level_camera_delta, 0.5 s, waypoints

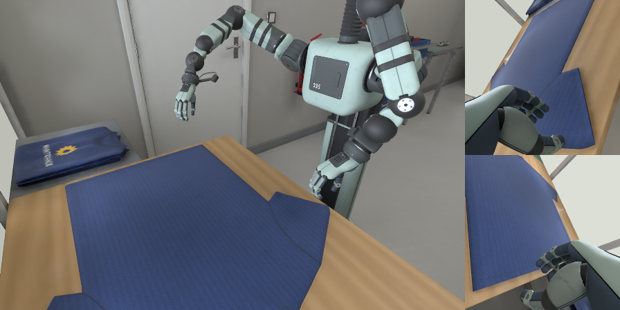R -164 380 907, 1 100 1, -39 1 -92, 38, tips 13 14 104, 18 65 106, 3 65 105, -10 65 102. L 249 434 534, 3 100 3, 98 -4 19, 38, tips 13 -14 104, 18 -64 106, 4 -64 105, -10 -65 102. Base. Camera 517, 0 52 85, 100 0 0

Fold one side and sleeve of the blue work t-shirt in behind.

R541591476499464500501t500499500i500500500m500500500r500500500 L492533502496484504501t500500500i500500500m500500500r500500500 B500500500
